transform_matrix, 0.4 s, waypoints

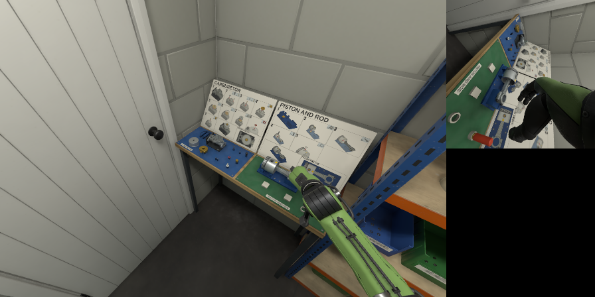R 472 -375 160, 31 -70 -64, 91 41 0, 60, tips 15 9 124, 24 84 126, 6 84 125, -10 40 66. Base. Camera 131 -12 703, 71 -11 -69, -15 -99 0
matrix: -0.263 0.912 0.313 0.472 0.585 0.409 -0.700 -0.375 -0.767 -0.001 -0.642 0.160; gripper: 0.060; thumb: 0.015 0.009 0.124; index: 0.024 0.084 0.126; middle: 0.006 0.084 0.125; ring: -0.010 0.040 0.066
base: 0.000 0.000 0.000

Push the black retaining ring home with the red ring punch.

done
